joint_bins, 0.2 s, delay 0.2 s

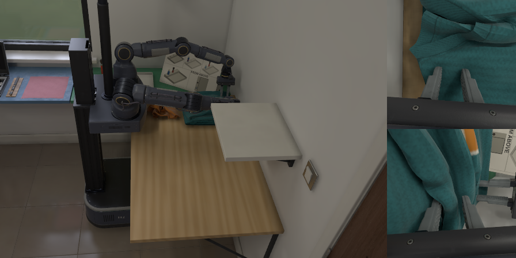R joints 13 87 38 42 -7 57 -4, 660 15 875, 2 79 -62, 2 61 79, 32. L joints -1 84 -20 24 15 73 83, 694 153 862, -1 -26 -97, -100 3 0, 30. Torso joints 592. Base. Camera 85 -1688 2172, 17 74 -64, 98 -15 9

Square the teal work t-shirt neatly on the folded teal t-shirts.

128 129 128 126 128 129 127 16 128 128 128 128 128 128 128 69 128 128 128 128
